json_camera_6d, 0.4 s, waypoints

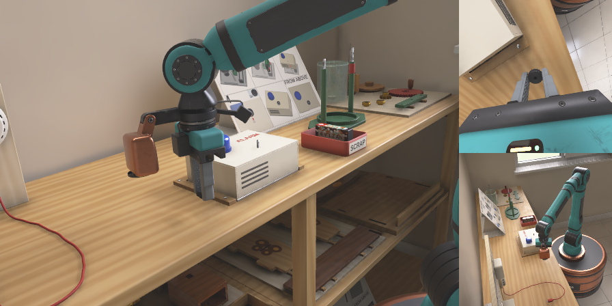R -47 67 762, 6 94 33, 47 26 -85, 26. Camera 358, -6 -94 -33
{"arm": {"position": [-0.047, 0.067, 0.762], "rotation": [0.883, -0.207, 0.422, 0.466, 0.262, -0.845], "gripper": 0.026}}

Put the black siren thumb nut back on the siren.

{"arm": {"position": [-0.002, -0.019, 0.802], "rotation": [0.343, -0.326, 0.881, 0.937, 0.056, -0.344], "gripper": 0.000}}
